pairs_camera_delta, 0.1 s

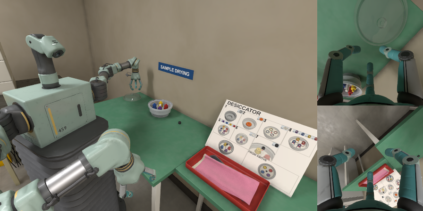R -74 264 550, 16 68 72, 45 -69 56, 80, tips 0 -48 147, 41 24 147, -42 24 147. L -211 -162 1444, -3 90 43, -14 -43 89, 52, tips 0 34 147, 29 -17 146, -29 -17 147. Base. Camera 616, 3 -90 -44

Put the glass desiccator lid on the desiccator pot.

R: position x=+0 y=+0 z=+0 grip=+1 thumb thumb_x=+0 thumb_y=+0 thumb_z=+0 index index_x=+0 index_y=+0 index_z=+0 middle middle_x=+0 middle_y=+0 middle_z=+0 | L: position x=-22 y=-4 z=+25 rotation rx=+0.5 ry=-2.2 rz=-1.2 grip=+1 thumb thumb_x=+0 thumb_y=+0 thumb_z=+0 index index_x=+0 index_y=+0 index_z=+0 middle middle_x=+0 middle_y=+0 middle_z=+0 | base forward=+0 left=+0 turn_left=+0.0
